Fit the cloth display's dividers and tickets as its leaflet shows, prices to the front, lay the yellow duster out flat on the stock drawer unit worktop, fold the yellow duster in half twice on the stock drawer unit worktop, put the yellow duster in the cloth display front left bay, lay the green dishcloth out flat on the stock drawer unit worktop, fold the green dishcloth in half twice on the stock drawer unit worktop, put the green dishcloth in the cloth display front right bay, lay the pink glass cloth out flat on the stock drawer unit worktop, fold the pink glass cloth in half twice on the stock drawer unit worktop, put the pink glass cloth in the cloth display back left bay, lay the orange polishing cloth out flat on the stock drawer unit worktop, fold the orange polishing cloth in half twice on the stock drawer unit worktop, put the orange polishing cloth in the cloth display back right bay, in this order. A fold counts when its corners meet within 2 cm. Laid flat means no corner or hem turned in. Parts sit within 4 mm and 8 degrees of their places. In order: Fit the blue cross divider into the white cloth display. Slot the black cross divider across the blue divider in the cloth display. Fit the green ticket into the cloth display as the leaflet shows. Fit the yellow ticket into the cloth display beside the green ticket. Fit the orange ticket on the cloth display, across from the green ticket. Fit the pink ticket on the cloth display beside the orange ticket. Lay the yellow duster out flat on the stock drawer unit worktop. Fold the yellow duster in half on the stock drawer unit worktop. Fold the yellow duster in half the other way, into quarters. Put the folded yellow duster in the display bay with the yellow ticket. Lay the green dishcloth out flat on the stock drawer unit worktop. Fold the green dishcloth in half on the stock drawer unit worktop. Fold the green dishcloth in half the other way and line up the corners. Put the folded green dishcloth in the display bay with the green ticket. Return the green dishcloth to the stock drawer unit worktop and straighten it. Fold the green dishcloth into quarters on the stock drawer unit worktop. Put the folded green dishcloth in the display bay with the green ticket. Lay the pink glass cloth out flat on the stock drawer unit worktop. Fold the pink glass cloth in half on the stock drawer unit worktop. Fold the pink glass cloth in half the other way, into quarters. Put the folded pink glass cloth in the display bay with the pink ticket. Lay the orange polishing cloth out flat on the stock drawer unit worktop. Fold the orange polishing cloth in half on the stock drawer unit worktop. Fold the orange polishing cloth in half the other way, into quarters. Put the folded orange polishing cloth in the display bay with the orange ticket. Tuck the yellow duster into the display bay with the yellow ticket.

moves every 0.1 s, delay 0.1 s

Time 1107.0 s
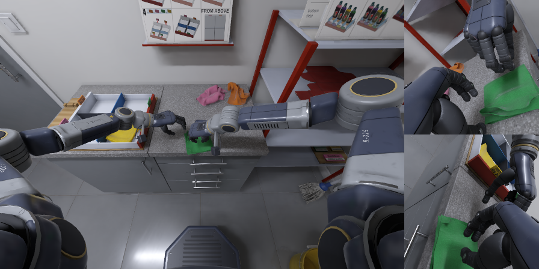C552 R498638349502597524403495525017t515532624i524563625m506564625r490540566l479539559e591555308 L471638361538590520419543459044t515483624i524424625m506423626r490459566l478461560e387572283 E500552

R511505505498508512500t500500501i500499500m500498500r499500500l500499500 L496505478503489495500t500503500i500497500m500497500
R511504505498508512500t500502500i500498500m500499500r500500499l501500500 L496504479503489495500t501503500i500497500m500497500
R511505505497507513500t499497502i501500501m500499501r500500501l500500501e518521486 L496505479503489495500t501503500i500497500m500497500
R509506505498507512500t500501500m500499500e515524486 L500507480504490495500t500504500i500497500m500497500
